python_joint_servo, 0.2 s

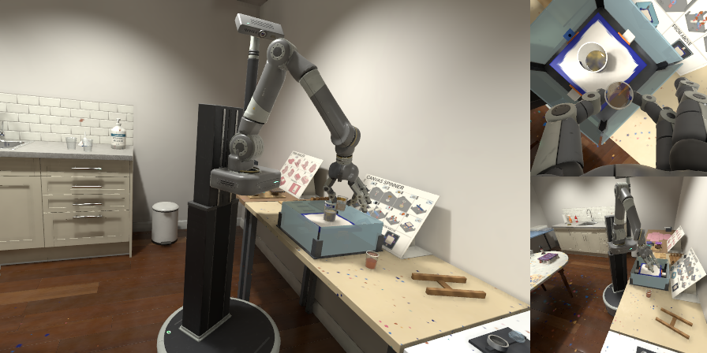R joints -9 12 -2 128 18 50 -38, 455 141 210, -1 34 -94, 99 12 3, 35, tips 0 -31 175, 30 100 174, 0 28 178, -30 94 176. Torso joints 811. Base. Camera 797 -1028 516, -51 83 -20, 84 54 10
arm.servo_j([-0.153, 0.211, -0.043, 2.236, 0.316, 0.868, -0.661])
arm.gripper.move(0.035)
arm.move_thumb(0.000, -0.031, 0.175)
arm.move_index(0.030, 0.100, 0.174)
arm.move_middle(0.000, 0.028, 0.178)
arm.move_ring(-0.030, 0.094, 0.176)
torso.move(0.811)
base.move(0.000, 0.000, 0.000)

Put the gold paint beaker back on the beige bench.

arm.servo_j([0.038, 0.376, -0.039, 2.097, 0.468, 1.025, -0.980])
arm.gripper.move(0.020)
arm.move_thumb(0.000, -0.016, 0.172)
arm.move_index(0.030, 0.100, 0.175)
arm.move_middle(0.000, 0.006, 0.170)
